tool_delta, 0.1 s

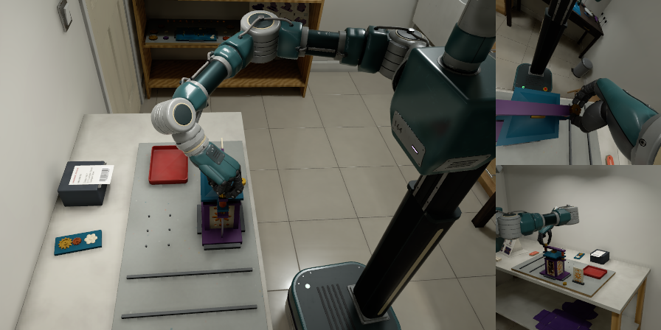R -17 681 586, 1 100 0, 94 -1 -34, 18, tips 16 30 123, 24 63 125, 6 64 125, -10 42 56, -22 42 51. Base. Camera 916, 4 71 70, 100 -6 0

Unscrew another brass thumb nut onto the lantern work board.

R498500500501501440485t499515495i499493498m500493497r500500500l500500500 B500500500
